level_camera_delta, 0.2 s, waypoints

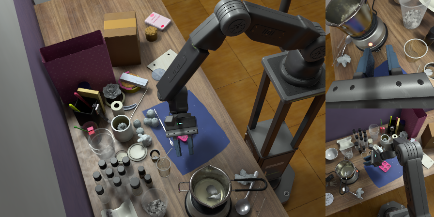R 14 1015 493, 11 45 -89, -99 16 -4, 27. Camera 1873, -5 84 54, 100 5 0

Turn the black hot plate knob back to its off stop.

R511528490491486501500
